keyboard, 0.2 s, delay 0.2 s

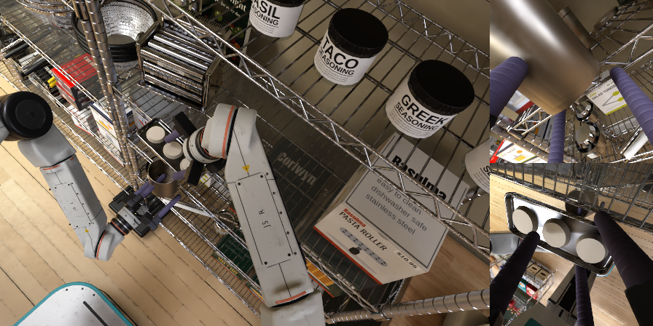R -32 640 363, -36 89 29, 89 23 38, 82. L -89 923 420, 64 -10 76, 70 50 -52, 100. Camera 937, 15 86 48, 99 -17 0

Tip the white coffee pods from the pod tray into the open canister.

R> a37 f16 s3 i2 j2 x15 L> a8 r14 s27 x17
